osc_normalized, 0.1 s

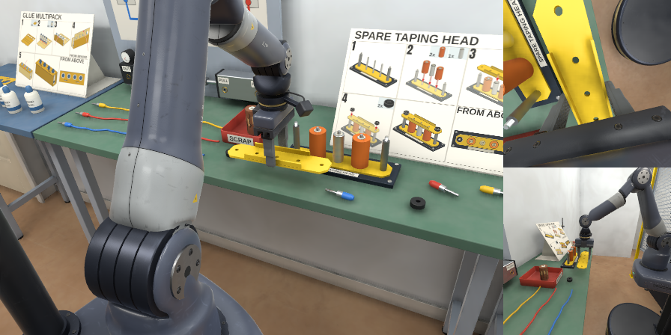R 494 166 76, 0 0 -100, -96 -27 0, 56. Camera -81 -358 565, 57 61 -56, 68 -72 -9

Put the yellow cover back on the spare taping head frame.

[0.069, -0.040, 0.106, 0.000, 0.000, 0.000, 0.17]
